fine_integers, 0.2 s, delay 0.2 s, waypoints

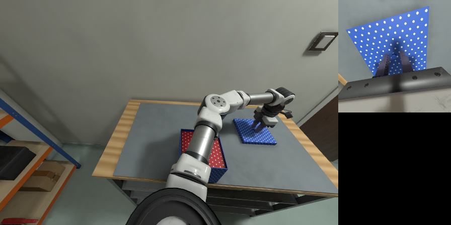R 723 -450 47, 0 2 -100, -100 -1 0, 28. Base. Camera 252 6 587, 72 6 -69, 8 -100 0
72291,-44990,4691,-22265,21935,224,2829,0,0,0

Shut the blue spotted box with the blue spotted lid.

72291,-44989,4092,-22267,21934,223,29,-20,60,1
